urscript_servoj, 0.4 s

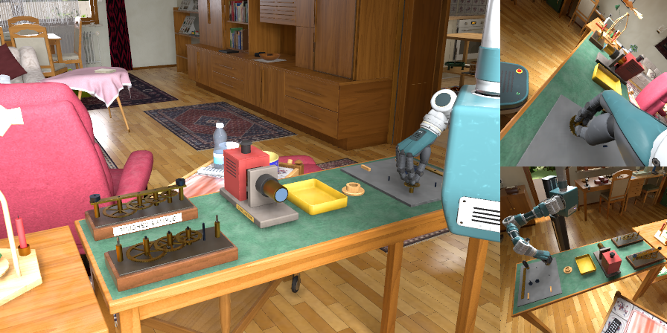R joints 109 130 -108 110 112 -77 -71, 222 -473 50, 0 1 -100, 66 75 1, 4, tips 15 35 125, 24 54 126, 6 55 126, -10 40 66, -22 39 60. Torso joints 598. Base. Camera 62 881 553, 41 -85 -34, -90 -44 -1
servoj([1.9009, 2.2764, -1.8880, 1.9150, 1.9596, -1.3481, -1.2439])
rq_move(243)
set_thumb([0.015, 0.035, 0.125])
set_index([0.024, 0.054, 0.126])
set_middle([0.006, 0.055, 0.126])
set_ring([-0.010, 0.040, 0.066])
set_little([-0.022, 0.039, 0.060])
set_torso([0.598])
set_base([0.000, 0.000, 0.0000])

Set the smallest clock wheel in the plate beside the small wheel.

servoj([1.8969, 2.2748, -1.8715, 1.9180, 1.9651, -1.3575, -1.2358])
rq_move(255)
set_thumb([0.016, 0.044, 0.122])
set_index([0.023, 0.051, 0.125])
set_middle([0.006, 0.054, 0.123])
set_ring([-0.010, 0.040, 0.061])
set_little([-0.021, 0.039, 0.057])
